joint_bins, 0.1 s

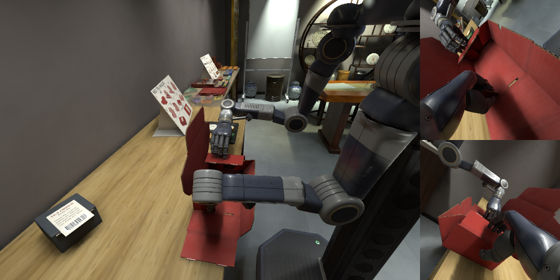R joints 23 20 -23 74 75 -92 -88, 437 -52 879, 0 49 -87, -2 87 49, 54, tips 15 10 125, 21 82 126, 4 77 123, -13 81 122, -27 83 109. L joints 2 15 14 84 36 -95 -104, 452 170 819, 22 0 -97, -1 100 0, 0, tips 17 -41 123, 23 -53 124, 3 -53 124, -12 -53 120, -27 -53 109. Torso joints 636. Base. Camera 334 584 1317, 21 -84 -49, -97 -22 -4

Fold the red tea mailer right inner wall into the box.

128 128 128 128 128 128 128 144 128 129 129 127 127 128 128 129 128 128 128 128 128 128 128 128 129 128 129 128 126 129 0 128 128 128 128 128 128 128 128 128 128 128 128 128 128 128 128 128 128 128
